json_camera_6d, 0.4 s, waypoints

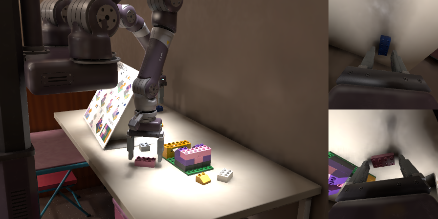R -60 148 1138, -2 96 27, -99 -6 15, 84. L -36 -48 1737, 2 95 31, -70 -20 69, 45. Base. Camera 481, 2 -96 -27
{"right": {"position": [-0.060, 0.148, 1.138], "rotation": [-0.162, 0.264, -0.951, -0.987, -0.060, 0.151], "gripper": 0.084}, "left": {"position": [-0.036, -0.048, 1.737], "rotation": [-0.716, 0.230, -0.659, -0.697, -0.205, 0.687], "gripper": 0.045}, "base": [0.000, 0.000, 0.000]}

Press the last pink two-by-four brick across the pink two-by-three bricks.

{"right": {"position": [-0.060, 0.157, 1.141], "rotation": [-0.171, 0.264, -0.949, -0.985, -0.060, 0.161], "gripper": 0.084}, "left": {"position": [-0.036, -0.049, 1.737], "rotation": [-0.716, 0.230, -0.659, -0.697, -0.204, 0.687], "gripper": 0.045}, "base": [0.001, 0.000, 0.000]}
